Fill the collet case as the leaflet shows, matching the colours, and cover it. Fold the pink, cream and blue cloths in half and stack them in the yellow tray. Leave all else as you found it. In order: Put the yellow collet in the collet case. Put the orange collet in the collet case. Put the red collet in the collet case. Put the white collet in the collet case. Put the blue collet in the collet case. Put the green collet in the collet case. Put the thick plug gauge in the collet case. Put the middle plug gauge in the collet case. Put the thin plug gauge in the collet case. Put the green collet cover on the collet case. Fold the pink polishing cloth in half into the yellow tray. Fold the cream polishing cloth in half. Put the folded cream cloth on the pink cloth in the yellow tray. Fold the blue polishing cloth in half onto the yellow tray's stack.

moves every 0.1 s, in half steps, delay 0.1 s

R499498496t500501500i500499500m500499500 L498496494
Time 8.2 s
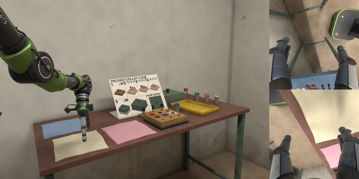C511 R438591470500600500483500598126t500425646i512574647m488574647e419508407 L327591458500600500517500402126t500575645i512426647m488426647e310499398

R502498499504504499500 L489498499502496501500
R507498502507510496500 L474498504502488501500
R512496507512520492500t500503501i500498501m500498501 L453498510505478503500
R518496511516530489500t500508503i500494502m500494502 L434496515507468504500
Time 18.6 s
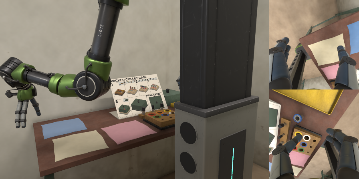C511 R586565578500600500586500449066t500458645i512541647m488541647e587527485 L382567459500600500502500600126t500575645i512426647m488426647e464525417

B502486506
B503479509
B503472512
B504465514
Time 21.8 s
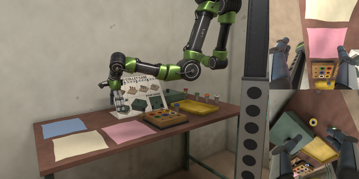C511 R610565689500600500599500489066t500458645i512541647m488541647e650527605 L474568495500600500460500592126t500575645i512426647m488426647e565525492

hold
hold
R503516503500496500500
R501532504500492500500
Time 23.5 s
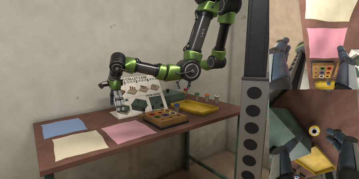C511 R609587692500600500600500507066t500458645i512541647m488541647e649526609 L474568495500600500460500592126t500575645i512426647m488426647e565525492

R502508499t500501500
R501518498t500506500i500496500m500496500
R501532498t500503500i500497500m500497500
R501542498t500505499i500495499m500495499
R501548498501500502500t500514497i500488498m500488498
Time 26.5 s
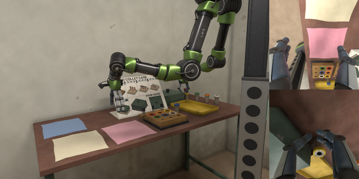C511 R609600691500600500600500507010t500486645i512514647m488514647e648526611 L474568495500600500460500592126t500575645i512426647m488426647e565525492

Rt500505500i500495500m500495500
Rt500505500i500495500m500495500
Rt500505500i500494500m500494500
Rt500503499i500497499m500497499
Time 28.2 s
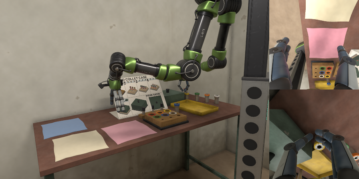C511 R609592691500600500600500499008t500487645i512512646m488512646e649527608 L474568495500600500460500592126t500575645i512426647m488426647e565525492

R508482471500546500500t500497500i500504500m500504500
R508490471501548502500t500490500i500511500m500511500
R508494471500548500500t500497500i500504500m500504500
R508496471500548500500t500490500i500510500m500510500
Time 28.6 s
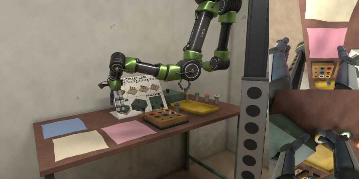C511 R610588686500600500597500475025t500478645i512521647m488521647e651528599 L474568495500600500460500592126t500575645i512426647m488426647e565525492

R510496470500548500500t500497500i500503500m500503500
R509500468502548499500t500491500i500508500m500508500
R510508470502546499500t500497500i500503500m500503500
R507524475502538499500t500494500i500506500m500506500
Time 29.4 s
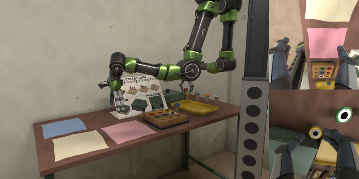C511 R612593678500600500576500435051t500465646i512533647m488533647e655529586 L474568495500600500460500592126t500575645i512426647m488426647e565525492

R502534499
R504522499
hold
hold
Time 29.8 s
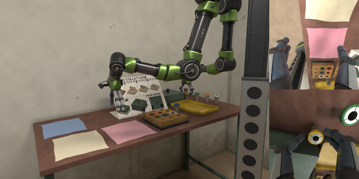C511 R612600678500600500575500434052t500465646i512534647m488534647e655529587 L474568495500600500460500592126t500575645i512426647m488426647e565525492

R502500499
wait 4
R500498500
hold
hold
hold
R504500499t500504500i500496500m500496500
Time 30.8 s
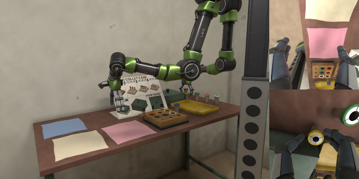C511 R612600678500600500575500434052t500465646i512534647m488534647e655529587 L474568495500600500460500592126t500575645i512426647m488426647e565525492

R506502498501500502500t500506499i500495499m500495499
Rt500503500i500497500m500497500
Rt500502500i500498500m500498500
Rt500511498i500492499m500492499
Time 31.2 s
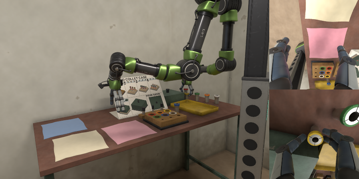C511 R612600678500600500575500434044t500469645i512530646m488530646e655529587 L474568495500600500460500592126t500575645i512426647m488426647e565525492

Rt500503500i500497500m500497500
Rt500508498i500493499m500493499
Rt500514496i500488497m500488497
Rt500502500i500498500m500498500
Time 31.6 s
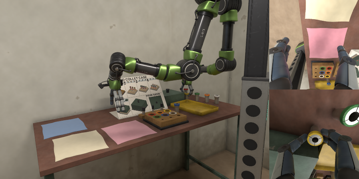C511 R612601678500600500575501434031t500476644i512524646m488525646e655529586 L474568495500600500460500592126t500575645i512426647m488426647e565525492

Rt500508498i500494499m500493498
Rt500515495i500489497m500487497
Rt500514495i500490497m500488497
Rt500512496
Rt500509498i500493498m500492498
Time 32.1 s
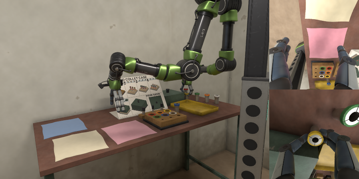C511 R612601678500600500575500434027t500479644i512522646m488523646e655529586 L474568495500600500460500592126t500575645i512426647m488426647e565525492

Rt500507499i500495499m500493499
Rt500505499i500496499m500494499
Rt500504499i500497500m500496499
Rt500503499i500498500m500497499
Rt500505498i500496499m500494498
Rt500510497i500492498m500491498
Rt500512496i500491497m500489497
Rt500513496i500490497m500489497
Rt500512496i500491497
Rt500511496m500490497
Rt500510497i500492498
Ri500493498m500491498
hold
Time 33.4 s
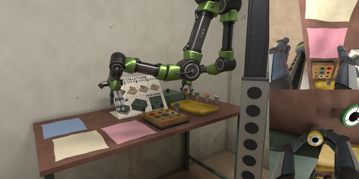C511 R612601678500600500575500434027t500478644i512522646m488523646e655529586 L474568495500600500460500592126t500575645i512426647m488426647e565525492

hold
R501492498t500509497
R501484498
R502474499i500493498
R502466499i500494498m500491497
R502462499t500508497
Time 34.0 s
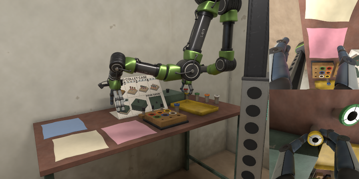C511 R612599678500600500575500434027t500478644i512522646m488523647e655529586 L474568495500600500460500592126t500575645i512426647m488426647e565525492

R502458499
R502464499
R502472499t500510497i500493498
R502482499499500498500t500512497i500492498m500490497
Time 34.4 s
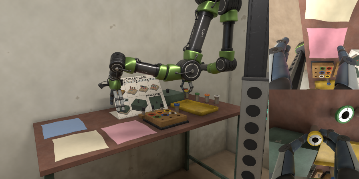C511 R612593678499600500575501434027t500478644i512522646m488523646e655529585 L474568495500600500460500592126t500575645i512426647m488426647e565525492

Rt500512496i500491498m500489497
Rt500512496
Rt500511497
hold
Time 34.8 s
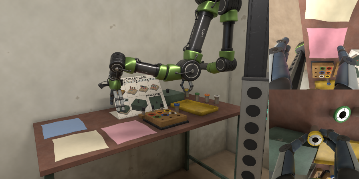C511 R612592678500600500575500434027t500479644i512522646m488523646e655529585 L474568495500600500460500592126t500575645i512426647m488426647e565525492

Rt500509497i500493498m500491497
R501484498500498500500t500507498i500494498m500493498
R501464496501494502500t500506498i500495498m500494498
R498440486501486502500i500496499
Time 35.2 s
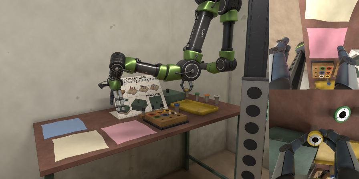C511 R612591678500600500575500434027t500478645i512522646m488523646e655529585 L474568495500600500460500592126t500575645i512426647m488426647e565525492

R493422471501476502500
R487426448500466500500t500507498i500495499m500493498
R480444425498458501500t500508498i500494498m500492498
R475468409498454501500
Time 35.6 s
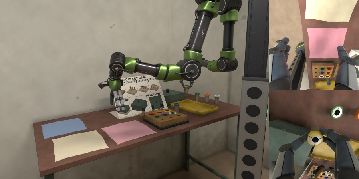C511 R611581674500600501582501443028t500478645i512522646m488524646e656529583 L474568496500600500460500592126t500575645i512426647m488426647e565525492

R474484399498452501500
R474492397498452501500
R473494395498452501500t500507498i500495499m500493498
R471494396498452501500
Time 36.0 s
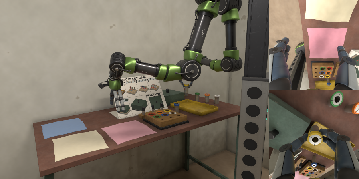C511 R607577659500600500594500466028t500478645i512522646m488523646e660528575 L474568495500600500460500592126t500575645i512426647m488426647e565525492

R471494396500452500500t500506498i500496499m500494498
R468496399500452500500
R465496402498452501500
R462496405498452501500
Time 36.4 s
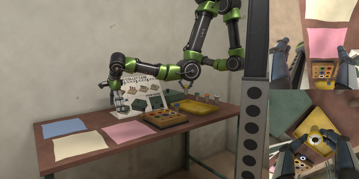C511 R602577642500600500600500492028t500478645i512522646m488524646e666526569 L474568495500600500460500592126t500575645i512426647m488426647e565525492

R460496407499452502500
R456496409499452502500
R453496412498452501500
R449496413498452501500
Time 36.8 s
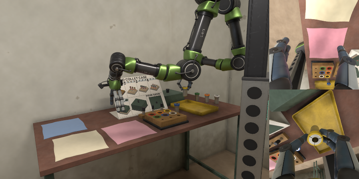C511 R595577627500600500598500519028t500478645i512522646m488524646e672526569 L474568495500600500460500592126t500575645i512426647m488426647e565525492

R448496415498452501500
R444496416498452501500
R441496419498452501500
R439496420498452501500
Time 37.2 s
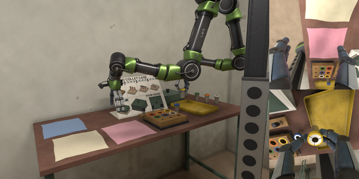C511 R586577613501600500589499545028t500478645i512522646m488523646e674526574 L474568495500600500460500592126t500575645i512426647m488426647e565525492

R436496423499452502500
R434496426499450502500
R432496426498452501500
R432496426498452501500
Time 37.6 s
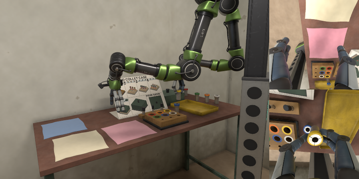C511 R576577601500600500574500567028t500478645i512522646m488523646e669528581 L474568495500600500460500592126t500575645i512426647m488426647e565525492

R432496426498452501500
R434496426498452501500
R434496426498452501500
R437502429498454501500
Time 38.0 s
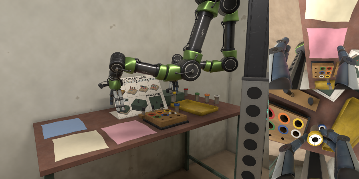C511 R564577589500600500553500585028t500478645i512522646m488523646e658529586 L474568495500600500460500592126t500575645i512426647m488426647e565525492

R442514436498458501500
R454528451498468501500
R473538471
R490534486
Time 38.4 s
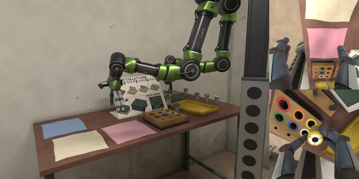C511 R554579578501600500532500595028t500478645i512522646m488523646e646529588 L473568495500600500460500592126t500575645i512426647m488426647e565525492

R499522496
R502508499
hold
hold
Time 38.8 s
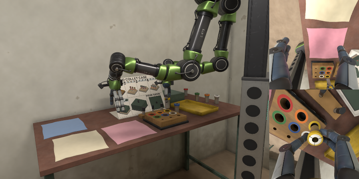C511 R553584577501600499528500596028t500478645i512522646m488523646e644528588 L474568495500600500460500592126t500575645i512426647m488426647e565525492

hold
R502498499
R502504499
R502508499
R502510499
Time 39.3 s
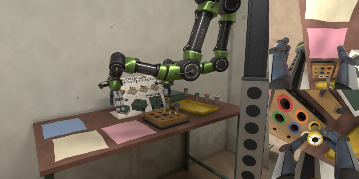C511 R553585576501600499528501596028t500478645i512522646m488523646e644528588 L473568495500600500460500592126t500575645i512426647m488426647e565525492

R502510499
R502512499
R504512499
R504512499
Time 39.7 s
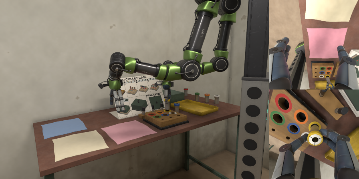C511 R553587576501600499528501596028t500478645i512522646m488523646e644528588 L474568495500600500460500592126t500575645i512426647m488426647e565525492

R504512501
R502512501
R502512501
R502510499
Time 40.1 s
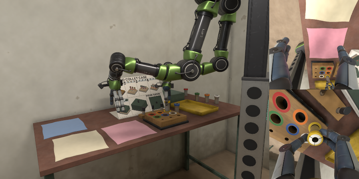C511 R553590576501600499528501596028t500478645i512522646m488523646e644528588 L474568495500600500460500592126t500575645i512426647m488426647e565525492

R502512499
R502512499
R502512501
R502510501
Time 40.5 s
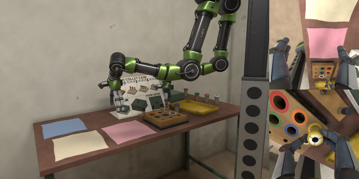C511 R553592576501600499528501596028t500478645i512522646m488523646e643528588 L474568495500600500460500592126t500575645i512426647m488426647e565525492

R504512501
R504512501
R504512501
R502512499
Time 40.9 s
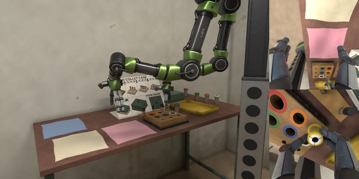C511 R553594576501600499528501596028t500478645i512522646m488523646e643528588 L474568495500600500460500592126t500575645i512426647m488426647e565525492

R502512499
R502510499
R502510501
R502508501
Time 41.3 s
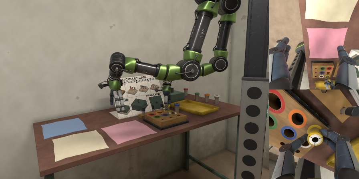C511 R553597576501600499528501596028t500478645i512522646m488523646e643528588 L474568495500600500460500592126t500575645i512426647m488426647e565525492

R504512501t500508498i500495499m500494499
Ri500494499m500494499
Rt500508498i500495499m500494499
R502502501t500506498i500496499m500495499
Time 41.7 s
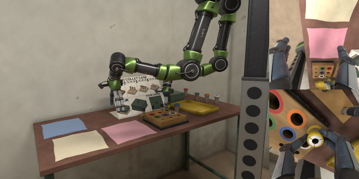C511 R553598576501600499528501596025t500480644i512521646m488522646e642528588 L474568495500600500460500592126t500575645i512426647m488426647e565525492

Rt500504499i500498500m500497500
Rt500502499i500499500m500498500
R502496501t500501500i500499500m500499500
Ri500499500m500499500
Ri500500499
hold
Ri500500499
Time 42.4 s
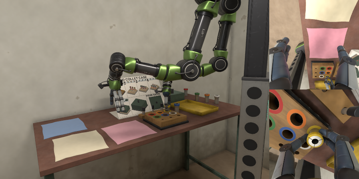C511 R553599576501600499528500596026t500479645i512521646m488522647e642528588 L474568495500600500460500592126t500575645i512426647m488426647e565525492

hold
R502500499i500499501
Rt500501500i500499500m500499500
Rt500499500i500501500m500501500
R502500501t500498500i500502500m500502500
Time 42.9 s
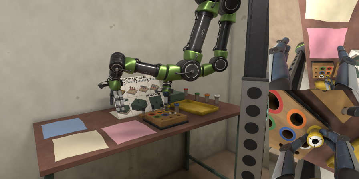C511 R553599576501600499528501596026t500479645i512522646m488522647e642528588 L474568495500600500460500592126t500575645i512426647m488426647e565525492

Rt500497500i500504500m500503500
Rt500496500i500505500m500504500
Rt500492500i500507500m500507500
Ri500505500
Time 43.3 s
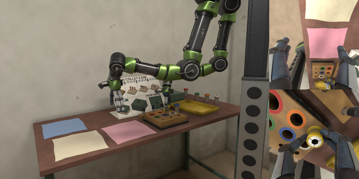C511 R552599576501600499528501596034t500475645i512526646m488526647e642528588 L474568495500600500460500592126t500575645i512426647m488426647e565525492

hold
Ri500502500
Rt500499500
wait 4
R504498501
hold
hold
hold
R502476501
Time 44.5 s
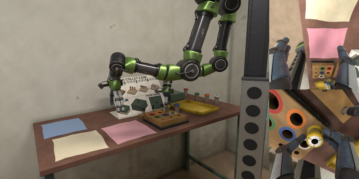C511 R553599576501600499528501596045t500469645i512530646m488531647e643528588 L474568495500600500460500592126t500575645i512426647m488426647e565525492

R505452503501500502500
R516424512502504501500
R532414524502512501500
R557432546502524499500
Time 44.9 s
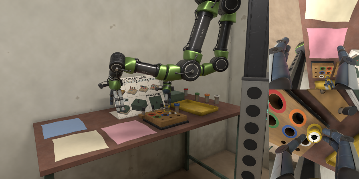C511 R553593577500600500529500596045t500469645i512530646m488531647e644528588 L473568495500600500460500592126t500575645i512426647m488426647e565525492

R582460566500534500500t500499501
R598484579500540500500
R604496584500544500500t500499500i500501500
R605498586500544500500
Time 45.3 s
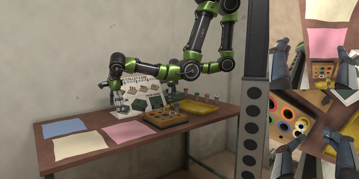C511 R564584586500600500543500590046t500468646i512530646m488531647e657529587 L474568495500600500460500592126t500575645i512426647m488426647e565525492

R605500586502546499500m500501500
R605500586502544499500
R605500586502544499500
R605500586502544499500
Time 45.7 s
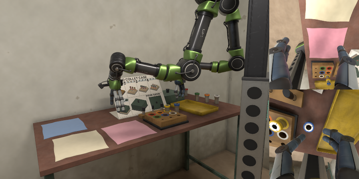C511 R580584600499600500564501576047t500468645i512531646m488531647e672527580 L474568495500600500460500592126t500575645i512426647m488426647e565525492

R605500586502546499500t500499500i500501500m500501500
R605500586501546498500
R605500586501546498500
R588500572501536498500
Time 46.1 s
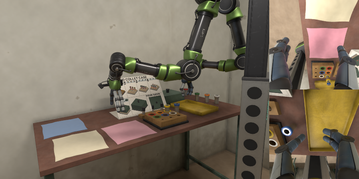C511 R597584614499600500582501558048t500467645i512532646m488532647e677524568 L474568495500600500460500592126t500575645i512426647m488426647e565525492

R557502546502524499500
hold
hold
R505500503
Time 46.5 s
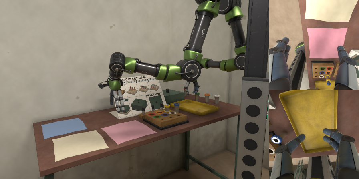C511 R607584622499600500590501544048t500467645i512532646m488532647e673523560 L474568495500600500460500592126t500575645i512426647m488426647e565525492

hold
hold
hold
R491498519t500499500i500501500m500501500
R479498542t500498500i500502500m500502500
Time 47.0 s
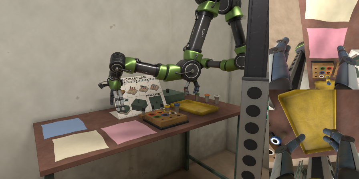C511 R608584623500600500590500543048t500467645i512532646m488532647e673523560 L474568495500600500460500592126t500575645i512426647m488426647e565525492

R475498572500502500500
R482500595499508498500m500501500
R509500608499518498500
R539500611500526500500
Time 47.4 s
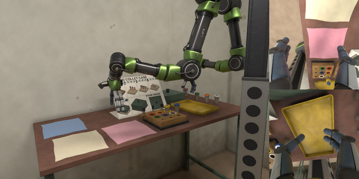C511 R604584634500600500591500541051t500465645i512533646m488534647e667526567 L474568495500600500460500592126t500575645i512426647m488426647e565525492

R570498602500534500500
R588498593500538500500
R600498579502540499500
R610500568502542499500
